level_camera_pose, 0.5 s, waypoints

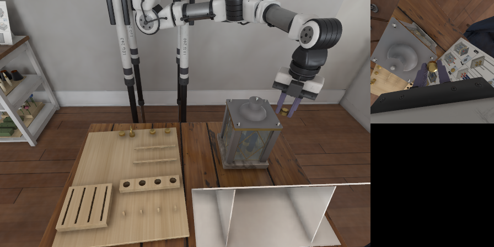R 312 376 485, 0 100 0, 85 0 -53, 25. Base. Camera 646, 2 67 74, 100 -3 0
R578594371500600500585500447025 B500500500

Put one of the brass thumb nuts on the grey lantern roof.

R578599372500600499585499447000
